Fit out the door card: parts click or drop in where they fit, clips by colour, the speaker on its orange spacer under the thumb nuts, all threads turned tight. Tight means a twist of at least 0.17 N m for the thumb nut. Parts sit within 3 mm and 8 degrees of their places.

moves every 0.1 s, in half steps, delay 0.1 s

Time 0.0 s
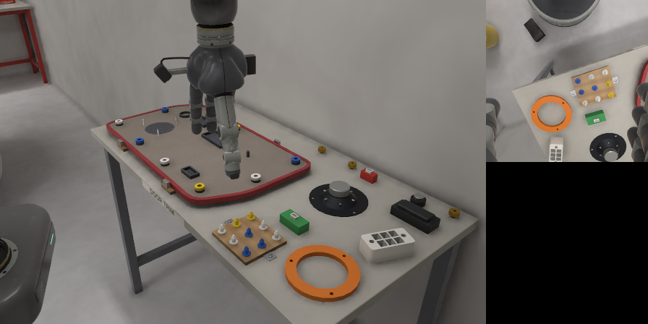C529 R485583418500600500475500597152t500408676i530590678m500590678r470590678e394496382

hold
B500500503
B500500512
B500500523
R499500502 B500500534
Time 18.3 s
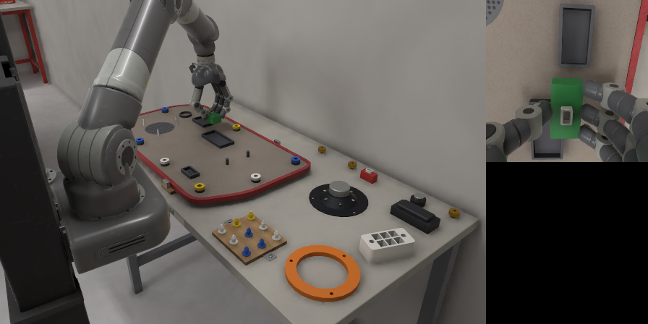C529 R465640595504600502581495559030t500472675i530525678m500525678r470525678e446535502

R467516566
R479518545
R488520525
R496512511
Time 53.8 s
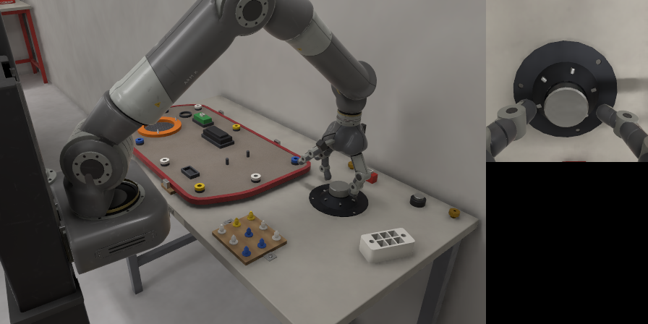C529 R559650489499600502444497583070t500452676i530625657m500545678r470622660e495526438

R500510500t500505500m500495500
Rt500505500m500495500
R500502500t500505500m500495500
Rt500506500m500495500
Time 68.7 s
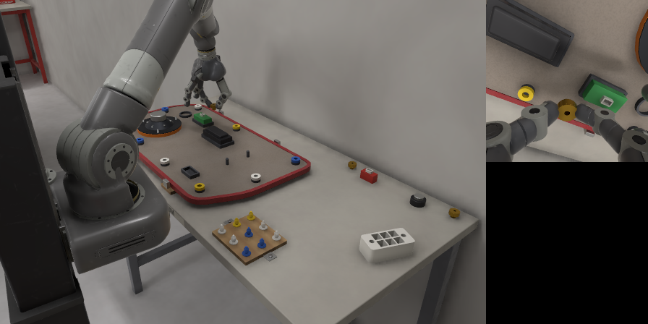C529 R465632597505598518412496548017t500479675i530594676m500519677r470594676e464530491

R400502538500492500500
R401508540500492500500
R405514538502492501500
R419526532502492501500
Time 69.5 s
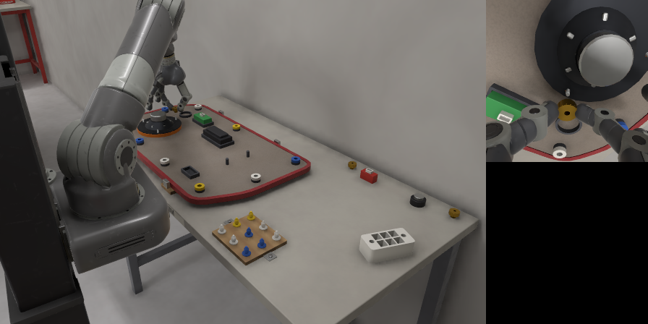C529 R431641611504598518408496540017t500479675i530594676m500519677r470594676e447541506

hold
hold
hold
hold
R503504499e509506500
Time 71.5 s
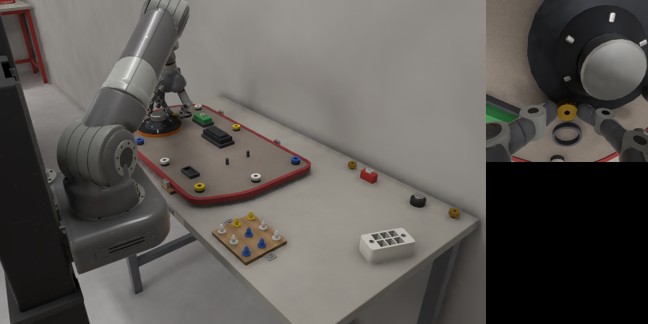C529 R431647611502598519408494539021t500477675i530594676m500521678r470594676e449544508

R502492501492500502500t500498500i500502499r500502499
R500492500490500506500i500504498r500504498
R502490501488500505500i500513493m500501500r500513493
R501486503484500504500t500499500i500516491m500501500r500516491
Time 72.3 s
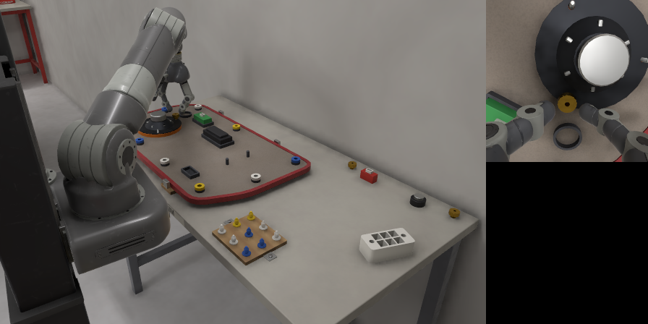C529 R431641611494600498408495540027t500474676i530617663m500524678r470617663e445556515

R500496500i500506495r500506495
Ri500505496
hold
R500500500501500498500t500499500m500501500r500501499
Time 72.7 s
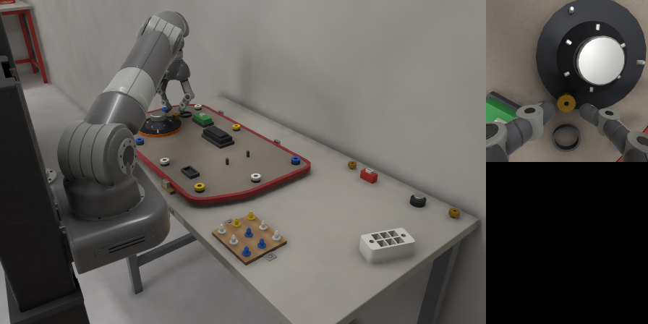C529 R431641611493600495408495539028t500473676i530624657m500525678r470624658e442561517

R498494499507500492500
R498488496511508485500
R498488496507542488500
R498496499502576497500
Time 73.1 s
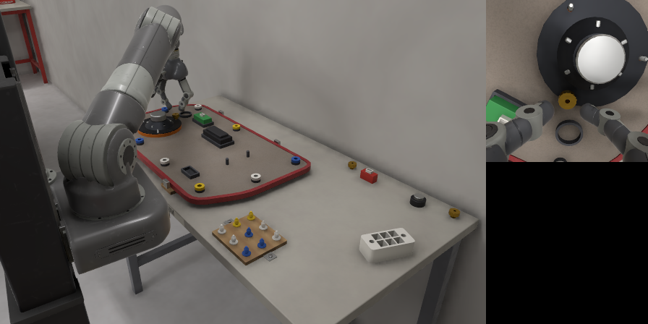C529 R431639611499600500411500546030t500473676i530625657m500526678r470624657e442555515

R500502500500592500500
R501500498500598500500
R498498499500600500500
R500500500500600500500
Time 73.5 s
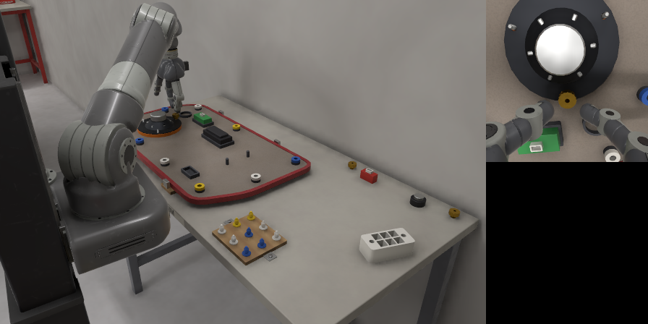C529 R431639611500600500464500593030t500472676i530625657m500526678r470624657e440553514

R503500499500598500500
R501498498500598500500
R498498499500598500500e496498500
R499500502500598500500
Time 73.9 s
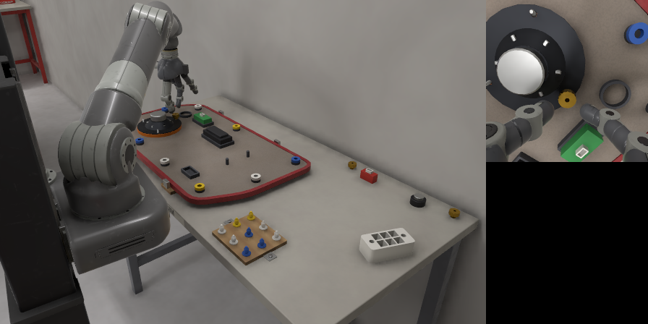C529 R431639611500600499540500592030t500472676i530625657m500526678r470624657e437552514

R500500500502598501500
R498500499502598501500
R501498498500600500500
R503500499500598500500
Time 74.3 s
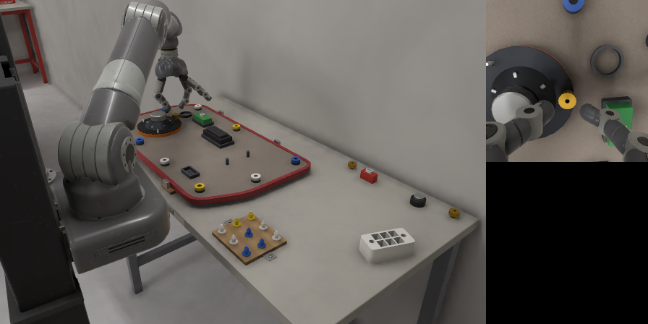C529 R431639611500600500593500538030t500472676i530625657m500526678r470624657e435551514

R500500500500598500500
R500500500500598500500
R500500500500598500500
R500502500500594500500
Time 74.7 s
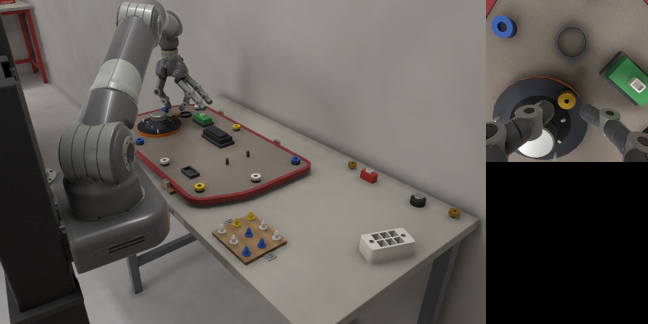C529 R431639611500600500593500463030t500472676i530625657m500526678r470624657e432550514

R498518499500560500500
R501536498500520500500
R519530499
R534510501
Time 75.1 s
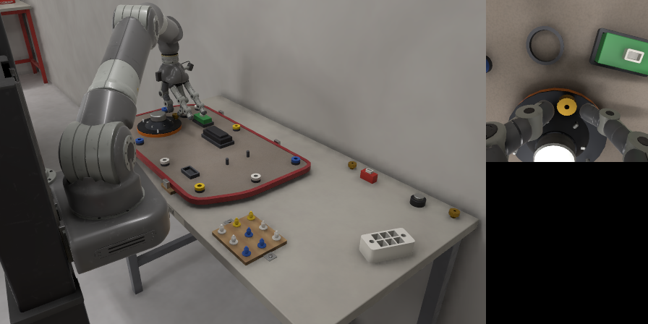C529 R431644611500600500573500431030t500472676i530625657m500526678r470624657e429551515

R539498497
R535500490
R527502481
R517502470
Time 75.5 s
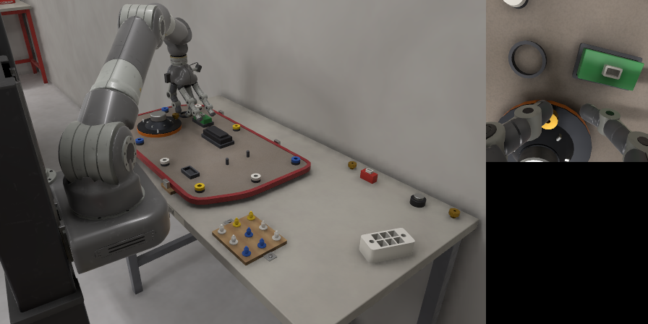C529 R439645610499600501573501432032t500471676i530625657m500526678r470624657e433551515

R501502466t500502500e508466482
R486504464t500503500e504468481
R471504470
R465500480498498499500
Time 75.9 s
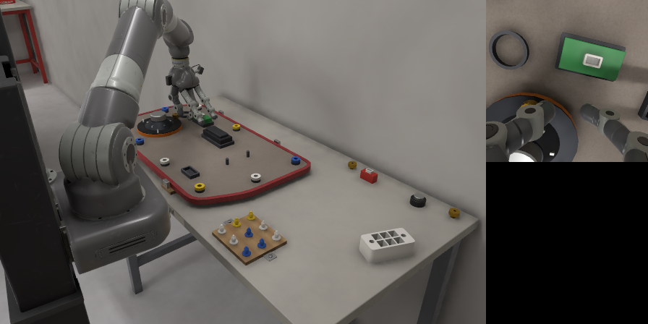C529 R440645603499600501573501431028t500474675i530625657m500526678r470624657e435544510

R465500494t500498501
R465500505t500496501
R470502520t500494502
R478502531t500491502
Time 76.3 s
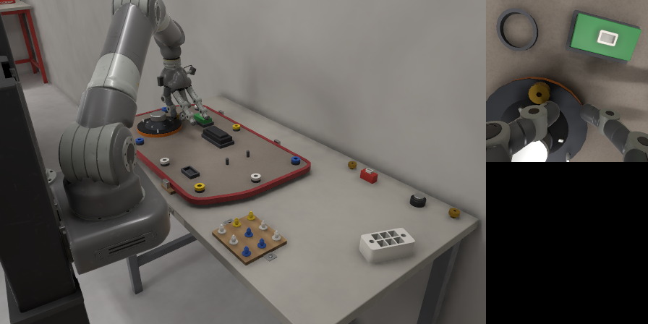C529 R433645603500600500573500432024t500479674i530625657m500526678r470624657e432542509

R495502536t500491502
R511504534t500491502
R520504525
R525502517
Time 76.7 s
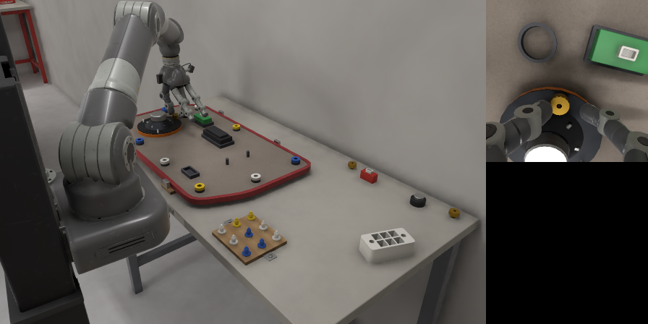C529 R433645610500600500573500432033t500469676i530625657m500526678r470624657e431549514

R531500506
R531500494t500501500
R520498493t500503500
Rt500505499
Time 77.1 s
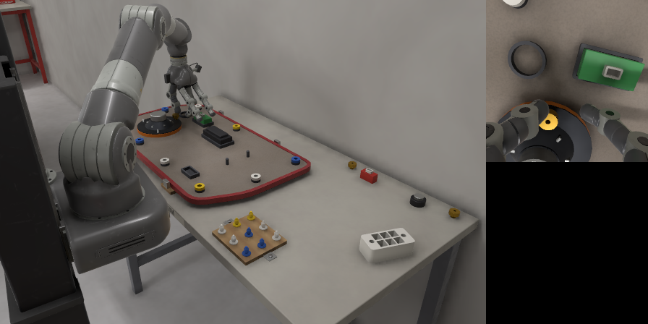C529 R439645610500600500573500432036t500466677i530625657m500526678r470624657e433552515

R498500499t500505499
Rt500505499
R502500497t500505499
R506500485
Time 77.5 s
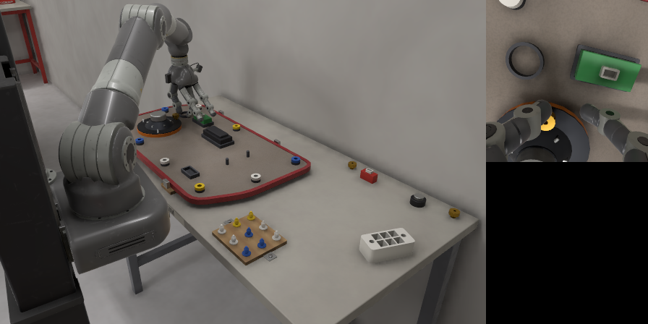C529 R439645610500600500573500432032t500470677i530625657m500526678r470624657e434551514

R508502474t500504499
R501502466t500504499
R487504463
R472502468t500502499
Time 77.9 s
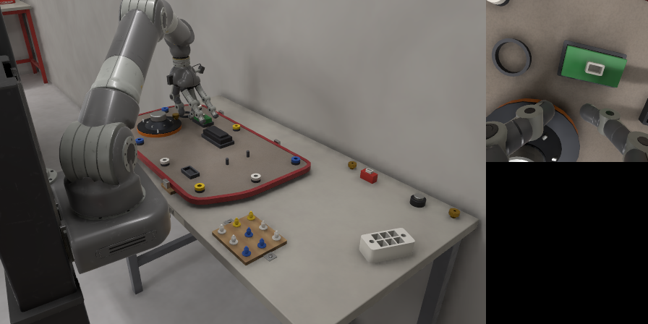C529 R441645605500600501572500431028t500474675i530625657m500526678r470624657e435546512

R469500482
R468500496t500498500
R467500506t500496501
R470500520t500494502
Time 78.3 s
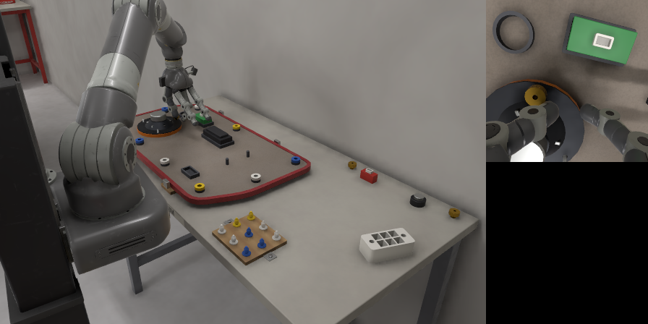C529 R435645602500600500573500432023t500479673i530625657m500526678r470624657e432541509

R480502530t500492503
R499502534t500492503
R512502532t500492503
R522504526t500493502
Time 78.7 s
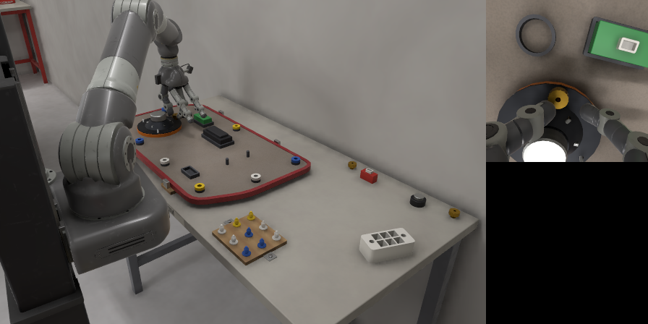C529 R431645608500600500573500432029t500473676i530625657m500526678r470624657e430547513

R529504519
R534500505t500499500
R533498494t500501499
R527498481t500503499
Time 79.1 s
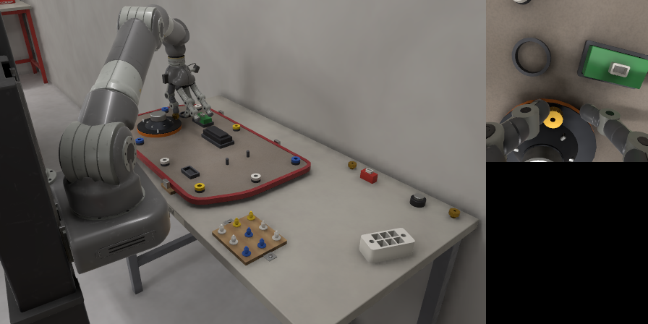C529 R438645611500600500573500432036t500466677i530625657m500526678r470624657e432552515

R517500470t500505499
R504502465t500507499
R489504464t500507499
R470504464t500508498
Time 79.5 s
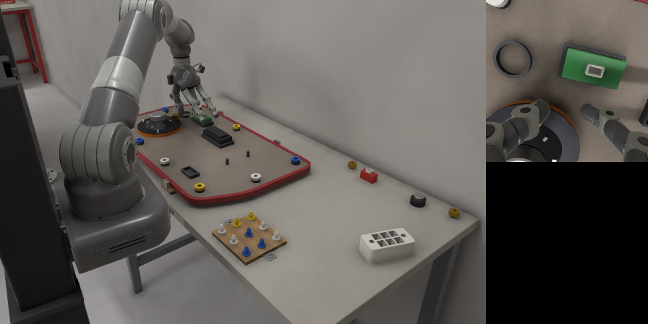C529 R442645606500600501572501431033t500470676i530625657m500526678r470624657e435546512

R461502476
R462502494
R467502506t500498501
R471500518t500494502
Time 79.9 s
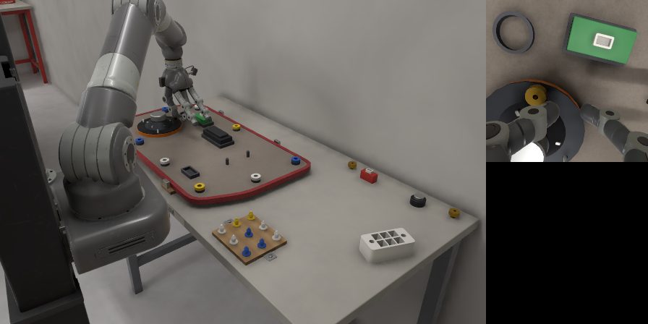C529 R435645602500600500573500431023t500480673i530625657m500526678r470624657e432541509

R480502530t500491503
R495504536t500490503
R511502534t500491502
R522504526t500493502
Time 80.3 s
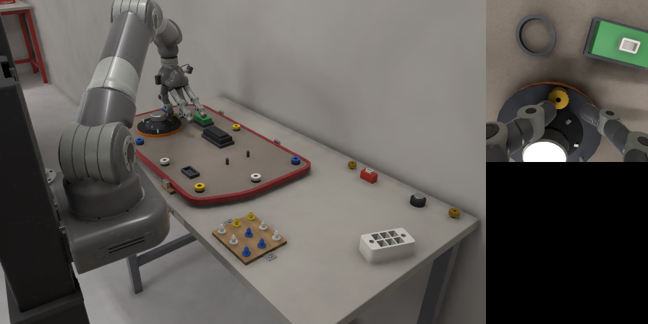C529 R431645608500600500573500432029t500474675i530625657m500526678r470624657e430547513

R530504517
R532500504
R532498493t500501500
R524498482t500503500
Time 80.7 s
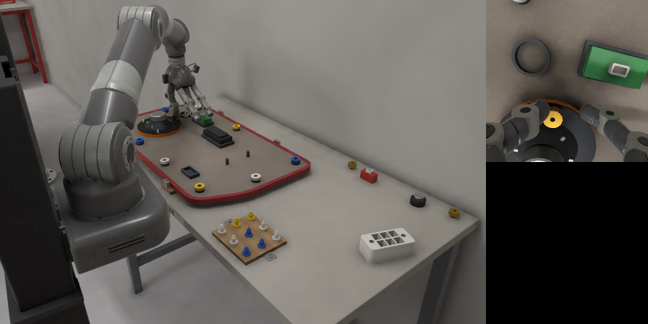C529 R438645611500600500573500432036t500467677i530625657m500526678r470624657e432552515

R517500470t500504499e517466482
R504504465t500506499
R489506464t500507498
R469504466t500507499
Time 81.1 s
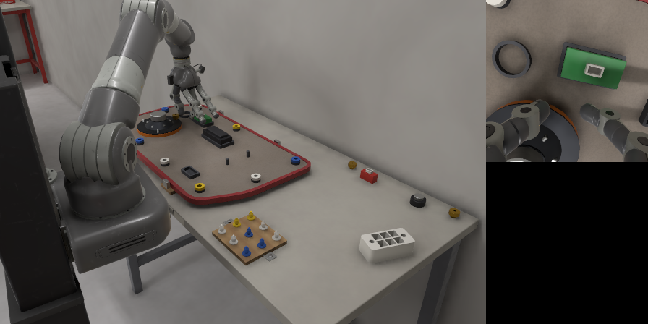C529 R442645606500600501572501431033t500469677i530625657m500526678r470624657e435546512

R461502476t500503499
R468496487
R478494490t500498501
R488494493t500497501
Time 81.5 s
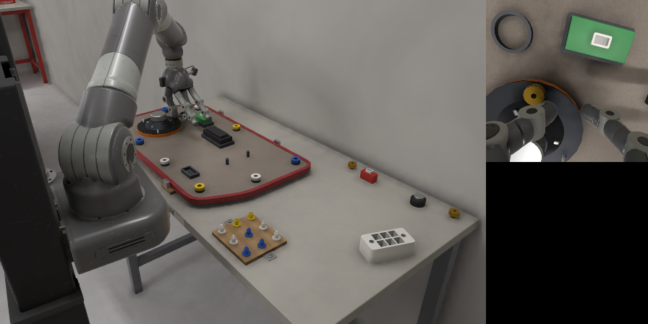C529 R435645601500600501573500432027t500476675i530625657m500526678r470624657e433541509

Rt500497501
hold
hold
R489504512
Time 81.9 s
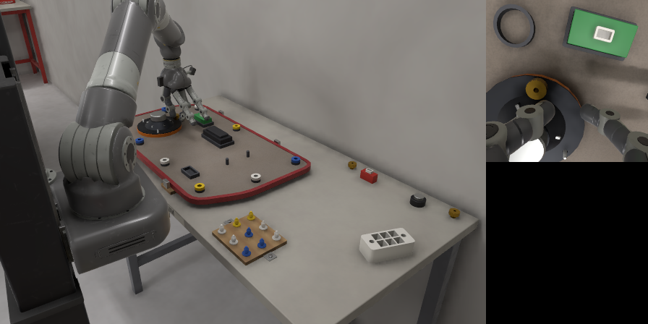C529 R434644601500600500573500432029t500473676i530625657m500526678r470624657e432540508

R481506526
R484508532
R496504532
R510502531
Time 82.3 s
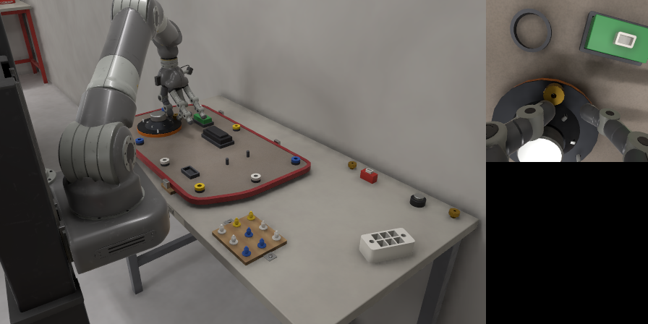C529 R431645606500600500573500432029t500474675i530625657m500526678r470624657e431545511

R521502528t500498501
R529504519
R534502505t500499500
R533500494
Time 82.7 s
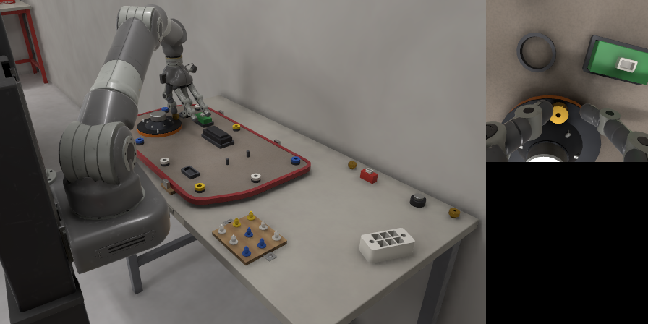C529 R435645611500600500573500432032t500470677i530625657m500526678r470624657e432552515

R531500481t500502499
R521502471
R506502465t500504499
R490504465t500505499
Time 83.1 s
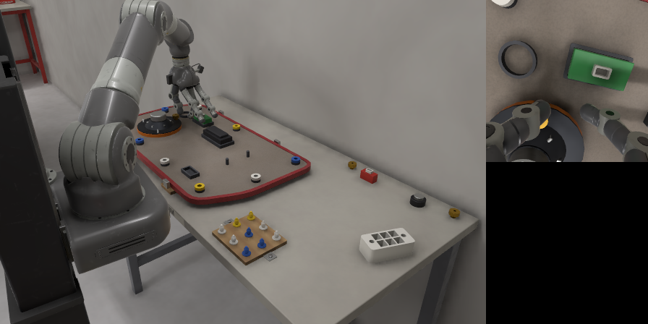C529 R441645608500600501573501431035t500468677i530625657m500526678r470624657e435548513

R473504462t500507499
R464502475
R463500493
R468502505t500497501
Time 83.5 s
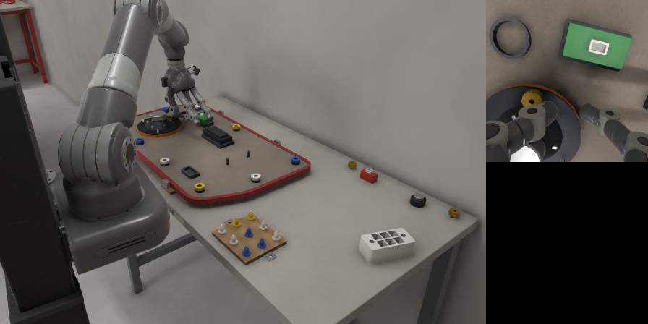C529 R437645602500600501573500431025t500478674i530625657m500526678r470624657e434542509

R469500514t500494502
R474496517t500491503
R482494515t500490503
R490494506
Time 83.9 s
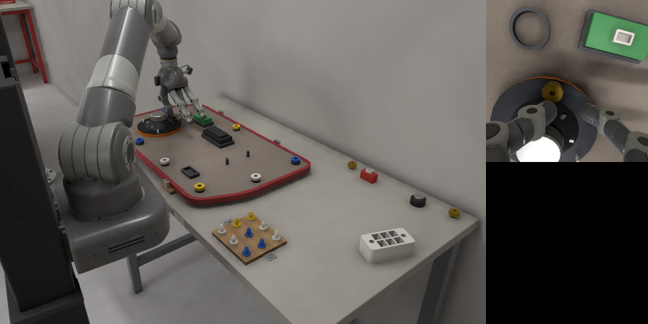C529 R431645605500600500573500432028t500474676i530625657m500526678r470624657e430544511

Rt500498500
Rt500501500
Rt500501499
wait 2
R501494498t500509500m500491500
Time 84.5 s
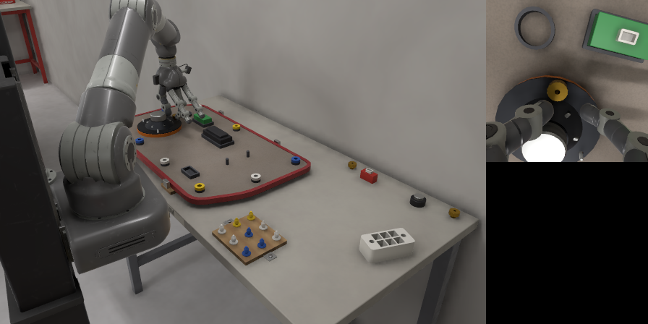C529 R430644605500600500573500432031t500472676i530625657m500526678r470624657e430544511

R502488501499500502500t500512500m500488500
R506486517495500504500t500508500m500492500
R509490533492500509500t500505498i500498502m500492497r500498502
R510496535490490513500t500503500i500501500m500497500r500501500
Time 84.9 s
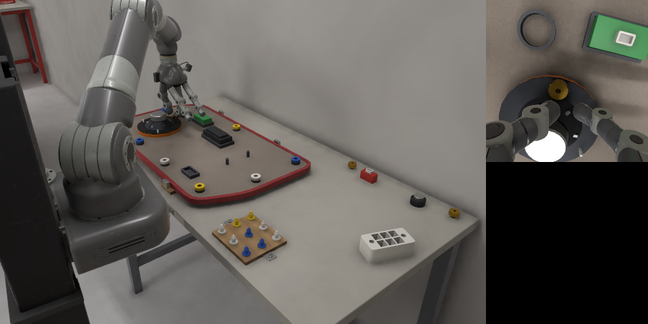C529 R430642607498600499573500432012t500481676i530625657m500516678r470624657e430547513

R504498521497452510500t500505498i500499501m500492497r500499501
R501500505505418507500t500511496i500495504m500484493r500494505
R499498497508406507500t500501500i500499500m500499500r500500499
R501500498508404507500t500505499i500501499m500493498r500501499
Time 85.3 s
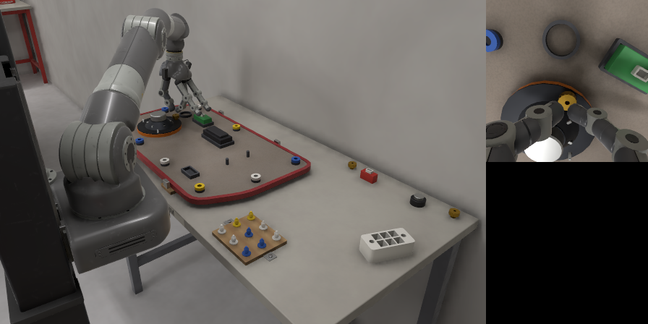C529 R431641612493600494592504461000t500486674i530621660m500508675r470621661e433558518

R500500500507404504500t500496502i500507494m500506503r500507494
R500500500507404504500t500498502i500505496m500506503r500505496
R500500500506402506500i500505496r500505496
R500500500506402506500i500503497m500503501r500503497
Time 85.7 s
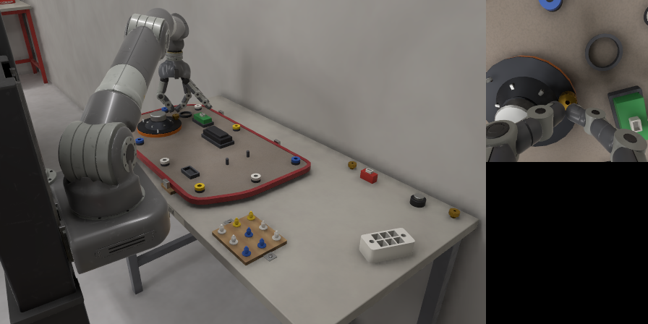C529 R431641611493600495594508534002t500485675i530622660m500510677r470621660e435558517

R500500500508404507500i500502498
R501498498508404507500r500503497
R501498498506404506500i500503497r500504496e514506499
R500500500507404504500
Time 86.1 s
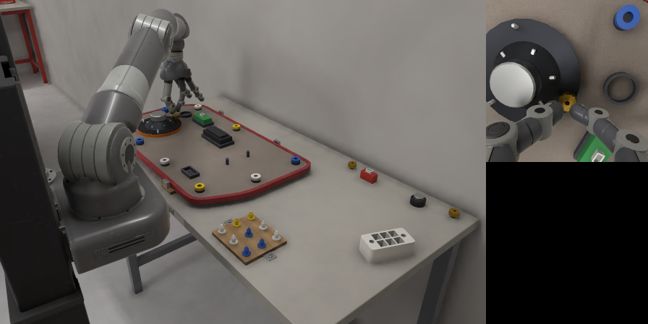C529 R431641612492600495543508590006t500484676i530622659m500513678r470621660e438559517

R500500500507404504500
R498498499506404506500i500504496
R500500500506404506500
R502500501509404505500
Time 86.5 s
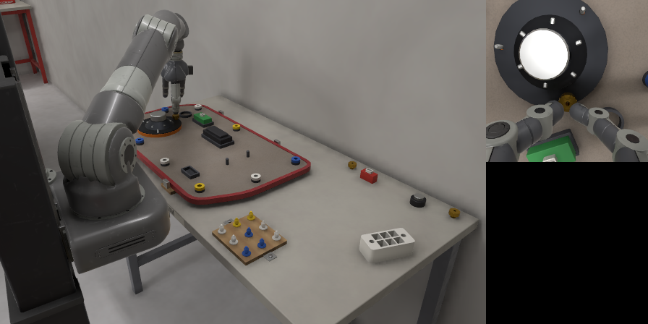C529 R431641611493600494470503595006t500484676i530622659m500513678r470622660e440560517

R501500498509404505500
R501498498507404504500
R498500499506404506500
R500502500506404506500
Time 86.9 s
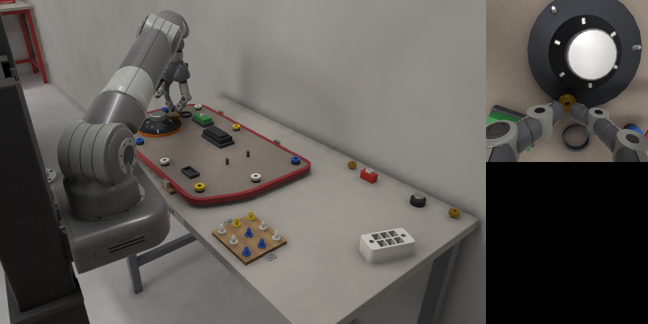C529 R431641611493600495413496548006t500484676i530622659m500513678r470622660e442560517

R501500498507404504500
R501500498507404504500
R500500500506404506500e514514499
R500500500506406506500e529526502
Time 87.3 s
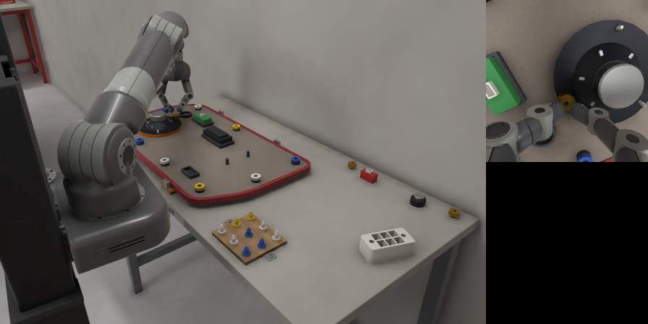C529 R431641611493600495404492475006t500484676i530622659m500513678r470622660e443561517

R502500501507410504500
R502510501505442503500e513514501
R498524499502486501500
R498524499497536498500e491498500
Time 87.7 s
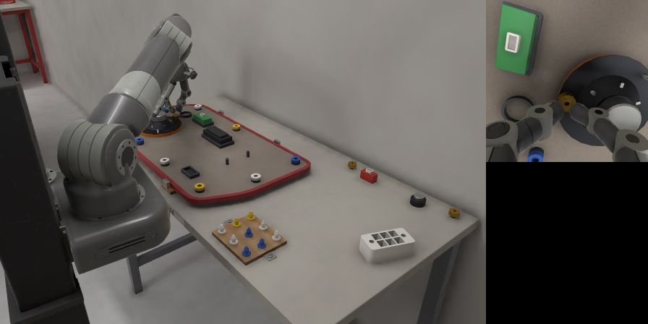C529 R431642611493600495437491423006t500484676i530622659m500513678r470622660e448565517

R500510500493580496500e468482500
R499508502492600493500r500505496e459478500
R500508500492602493500m500502502e459478500
R500508500494600494500r500503497e472484500
